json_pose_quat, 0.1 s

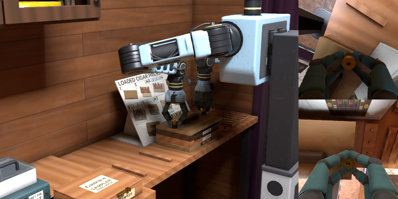R 332 -170 108, 0 0 -100, 4 -100 0, 0, tips 20 -3 128, 19 7 130, -19 5 130, -19 -5 129. L 333 67 110, 0 0 -100, 90 44 0, 19, tips 19 18 131, 19 -18 131, -19 -18 131, -19 18 131. Base. Camera -542 1417 617, 58 -78 -25, -80 -60 -1
{"right": {"position": [0.332, -0.170, 0.108], "rotation": [0.001, 1.000, 0.019, -0.002], "gripper": 0.000, "thumb": [0.020, -0.003, 0.128], "index": [0.019, 0.007, 0.130], "middle": [-0.019, 0.005, 0.130], "ring": [-0.019, -0.005, 0.129]}, "left": {"position": [0.333, 0.067, 0.110], "rotation": [0.000, -0.527, -0.850, -0.001], "gripper": 0.019, "thumb": [0.019, 0.018, 0.131], "index": [0.019, -0.018, 0.131], "middle": [-0.019, -0.018, 0.131], "ring": [-0.019, 0.018, 0.131]}, "base": [0.000, 0.000, 0.000]}

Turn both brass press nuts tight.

{"right": {"position": [0.332, -0.169, 0.111], "rotation": [0.000, 1.000, 0.018, 0.000], "thumb": [0.018, 0.019, 0.113], "index": [0.019, -0.030, 0.100], "middle": [-0.019, -0.031, 0.098], "ring": [-0.019, 0.032, 0.099]}, "left": {"rotation": [0.000, -0.528, -0.849, -0.001], "thumb": [0.019, 0.018, 0.132], "index": [0.019, -0.019, 0.131]}}
